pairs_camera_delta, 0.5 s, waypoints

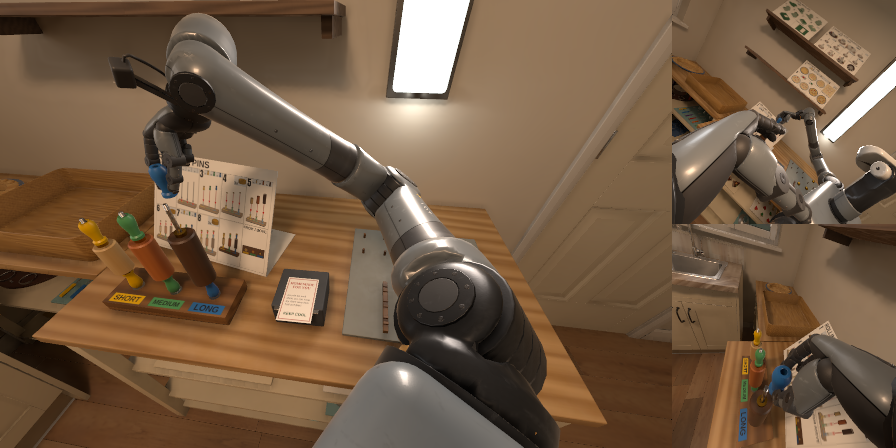R -291 -72 423, -16 92 37, -78 -35 52, 5, tips 17 32 122, 25 62 124, 6 45 64, -14 43 57. L -282 165 -164, 81 -16 56, 55 54 -64, 96, tips 17 13 122, 29 -106 123, 6 -107 125, -18 -107 121. Base. Head -49 40. Camera 568, 0 -77 -64

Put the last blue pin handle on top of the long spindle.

R: position x=-9 y=+16 z=+0 rotation rx=-0.5 ry=+0.0 rz=+0.0 grip=-5 thumb thumb_x=+2 thumb_y=+9 thumb_z=-3 index index_x=-1 index_y=-10 index_z=-4 middle middle_x=+0 middle_y=+0 middle_z=+0 ring ring_x=+0 ring_y=+0 ring_z=+0 | L: position x=+0 y=+0 z=+0 thumb thumb_x=+0 thumb_y=+0 thumb_z=+0 | base forward=+0 left=+0 turn_left=+0.0 | head pan=-0.1 tilt=+0.0
